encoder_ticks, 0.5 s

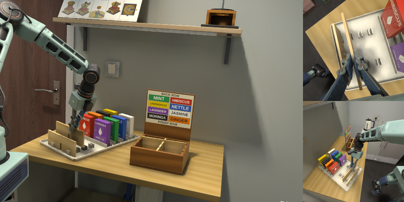R joints -19 43 -62 113 -110 -69 -132, 490 -119 109, 25 33 -91, 80 -60 0, 6. Torso joints 374. Base. Camera -654 -468 503, 98 1 -21, 3 -100 8
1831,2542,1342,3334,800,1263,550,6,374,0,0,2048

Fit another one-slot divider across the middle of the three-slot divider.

1731,2469,1204,3356,765,1273,776,0,373,0,0,2048
